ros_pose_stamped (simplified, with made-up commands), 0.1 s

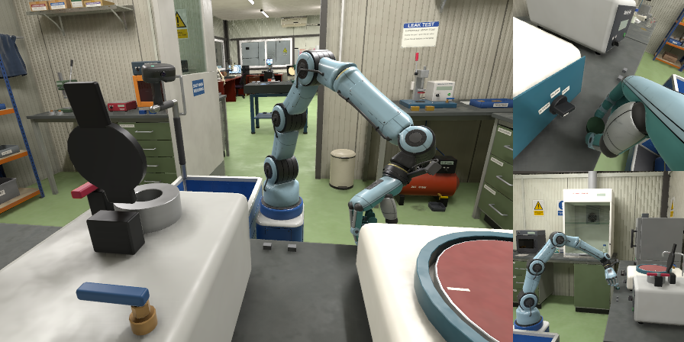R 523 -624 19, 7 -34 -94, -98 -19 0, 16, tips 18 31 148, 18 78 149, 7 52 85, -12 48 75, -25 47 68. Camera 370 -1249 434, -17 92 -35, 99 17 -4
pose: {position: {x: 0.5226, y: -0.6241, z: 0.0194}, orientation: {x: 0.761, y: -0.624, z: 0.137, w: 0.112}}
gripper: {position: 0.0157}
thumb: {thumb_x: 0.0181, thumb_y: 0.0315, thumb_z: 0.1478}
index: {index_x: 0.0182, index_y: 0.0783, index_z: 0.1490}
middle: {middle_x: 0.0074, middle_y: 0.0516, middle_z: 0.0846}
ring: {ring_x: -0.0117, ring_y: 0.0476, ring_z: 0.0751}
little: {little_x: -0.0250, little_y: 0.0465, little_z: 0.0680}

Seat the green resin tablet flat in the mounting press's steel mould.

pose: {position: {x: 0.5222, y: -0.6241, z: 0.0324}, orientation: {x: 0.761, y: -0.624, z: 0.137, w: 0.112}}
gripper: {position: 0.0011}
thumb: {thumb_x: 0.0190, thumb_y: 0.0441, thumb_z: 0.1450}
index: {index_x: 0.0198, index_y: 0.0658, index_z: 0.1459}
middle: {middle_x: 0.0074, middle_y: 0.0516, middle_z: 0.0806}
ring: {ring_x: -0.0117, ring_y: 0.0477, ring_z: 0.0727}
little: {little_x: -0.0240, little_y: 0.0470, little_z: 0.0660}
